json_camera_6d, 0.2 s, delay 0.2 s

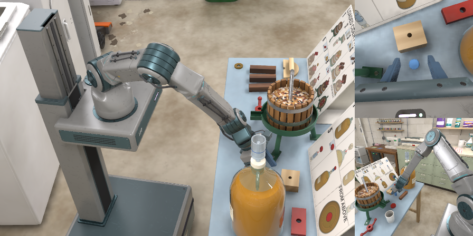R 307 175 1640, 59 73 34, -41 64 -65, 58. Camera 1296, -9 -74 -66
{"arm": {"position": [0.307, 0.175, 1.640], "rotation": [0.698, -0.243, -0.674, -0.410, 0.636, -0.654], "gripper": 0.058}}

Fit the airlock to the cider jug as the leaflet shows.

{"arm": {"position": [0.307, 0.175, 1.641], "rotation": [0.698, -0.243, -0.673, -0.410, 0.636, -0.654], "gripper": 0.018}}
